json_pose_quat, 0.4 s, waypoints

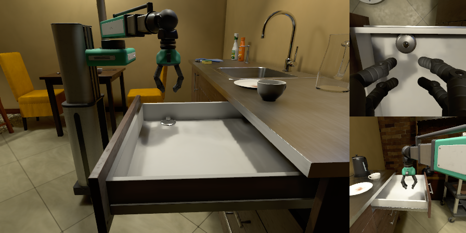R 384 -527 159, 0 0 -100, 100 4 0, 32, tips 18 -24 147, 18 24 147, -18 24 147, -18 -24 147. Camera 382 -1330 332, 3 94 -35, 100 -3 -1
{"arm": {"position": [0.384, -0.527, 0.159], "rotation": [0.001, 0.694, 0.720, -0.001], "gripper": 0.032, "thumb": [0.018, -0.024, 0.147], "index": [0.018, 0.024, 0.147], "middle": [-0.018, 0.024, 0.147], "ring": [-0.018, -0.024, 0.147]}}

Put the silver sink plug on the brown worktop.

{"arm": {"position": [0.380, -0.528, 0.056], "gripper": 0.031}}
